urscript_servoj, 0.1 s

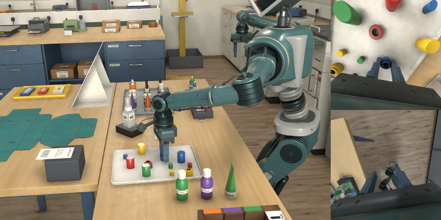R joints 130 95 -111 122 -83 107 -96, 308 -418 191, 0 0 -100, -82 -58 0, 52. L joints 96 99 -112 104 -95 75 -132, 311 530 19, 1 0 -100, 67 -74 0, 29. Torso joints 392. Base. Camera -236 1572 650, 43 -83 -36, -89 -45 -2
servoj([2.2690, 1.6555, -1.9431, 2.1317, -1.4407, 1.8727, -1.6777]) # right
rq_move(134) # right
servoj([1.6818, 1.7312, -1.9564, 1.8125, -1.6572, 1.3020, -2.3099]) # left
rq_move(188) # left
set_torso([0.392])
set_base([0.000, 0.000, 0.0000])

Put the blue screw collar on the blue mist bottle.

servoj([1.6878, 1.7380, -1.9381, 1.8196, -1.6545, 1.3263, -2.3108]) # left
rq_move(255) # left
